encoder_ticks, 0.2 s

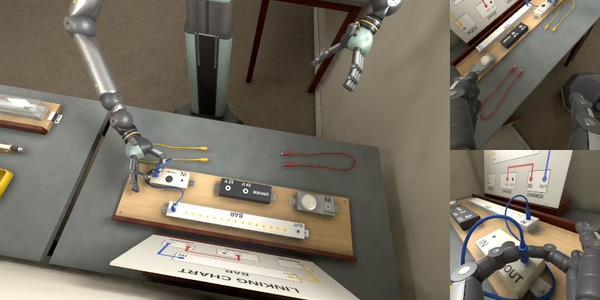R joints 31 32 -64 75 4 10 135, 665 -37 922, 69 69 -21, 71 -71 -1, 6, tips 0 -14 129, 23 78 145, 0 9 131, -23 77 145. L joints 50 138 -83 130 -16 31 137, 298 483 1147, 56 -39 -73, -73 -64 -23, 126, tips 0 76 145, 23 -74 147, 0 -74 147, -23 -74 147. Torso joints 863. Base. Camera 937 195 1722, -46 -2 -89, -16 99 6
2397,2408,1314,2905,2094,2157,3580,6,0,-14,129,23,78,145,0,9,131,-23,77,145,2622,3612,1100,3527,1861,2401,3603,126,0,76,145,23,-74,147,0,-74,147,-23,-74,147,863,0,0,2048

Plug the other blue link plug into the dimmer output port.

2395,2404,1311,2891,2091,2163,3578,0,0,7,113,23,78,145,0,-23,102,-23,77,145,2622,3612,1102,3528,1860,2402,3605,126,0,76,145,23,-74,147,0,-74,147,-23,-74,147,862,0,0,2048
